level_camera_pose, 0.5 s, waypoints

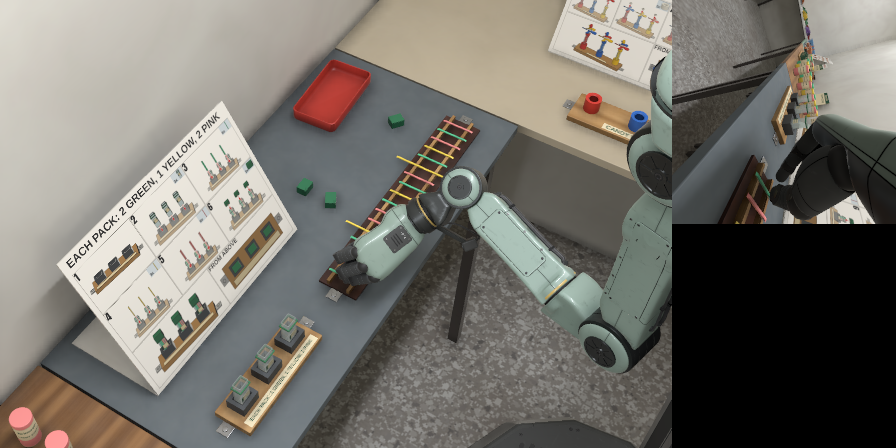R 33 1401 1015, -57 76 30, -57 -10 -82, 0, tips 20 43 149, 22 69 150, 8 52 89, -13 48 80. Base. Camera 1449, 0 78 62, 100 -1 0
R508850504443576530443490418000t500500500i500500500m500500500r500500500 B500500500

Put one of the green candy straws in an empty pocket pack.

R508851504444577531443491418000i500499500
